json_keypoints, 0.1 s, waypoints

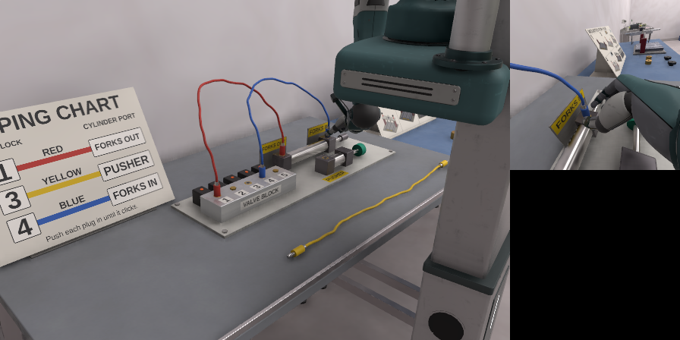R 414 -373 924, 76 -9 -64, -10 -99 2, 13, tips 15 27 124, 15 67 125, 6 44 74. Base. Camera -218 873 1403, 55 -73 -41, -80 -60 1
{"arm": {"points": [321.8, -362.1, 1000.9, 415.2, -356.6, 923.9, 411.9, -389.4, 924.6], "thumb": [15.4, 27.3, 124.2], "index": [15.0, 66.9, 125.5], "middle": [6.2, 43.5, 73.7]}, "base": [0.0, 0.0, 0.000]}

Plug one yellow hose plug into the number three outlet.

{"arm": {"points": [311.5, -362.5, 1009.7, 405.0, -355.4, 933.0, 402.1, -388.3, 933.6], "thumb": [15.2, 27.5, 124.2], "index": [15.1, 67.1, 125.1], "middle": [6.1, 44.0, 74.2]}, "base": [0.1, 0.0, 0.000]}
